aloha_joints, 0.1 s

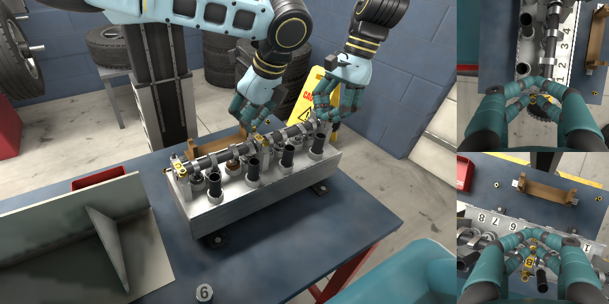R joints 87 -4 -103 67 -74 87 141, 409 61 193, -28 -9 -96, -30 95 0, 0, tips 19 -6 128, 19 5 127, -19 12 131, -19 -11 130. L joints 93 61 -109 102 -79 62 -139, 477 233 192, 3 -29 -96, -100 -10 0, 0, tips 19 7 128, 19 -5 127, -19 -12 130, -19 12 130. Torso joints 804. Base. Camera 800 -191 509, -66 35 -66, 47 89 0
[1.621, 1.067, -1.900, 1.774, -1.380, 1.076, -2.422, 0.00, 0.019, 0.007, 0.128, 0.019, -0.005, 0.127, -0.019, -0.012, 0.130, -0.019, 0.012, 0.130, 1.521, -0.064, -1.801, 1.162, -1.290, 1.525, 2.463, 0.00, 0.019, -0.006, 0.128, 0.019, 0.005, 0.127, -0.019, 0.012, 0.131, -0.019, -0.011, 0.130, 0.804, 0.000, 0.000, 0.000]

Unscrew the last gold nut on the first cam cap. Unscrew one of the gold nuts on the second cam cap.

[1.630, 1.089, -1.912, 1.818, -1.444, 1.033, -2.187, 0.00, 0.019, 0.003, 0.126, 0.019, 0.002, 0.124, -0.019, 0.003, 0.123, -0.019, -0.003, 0.123, 1.527, -0.095, -1.812, 1.141, -1.315, 1.562, 2.276, 0.00, 0.019, -0.009, 0.130, 0.019, 0.007, 0.128, -0.019, 0.005, 0.128, -0.019, -0.006, 0.128, 0.804, 0.000, 0.000, 0.000]
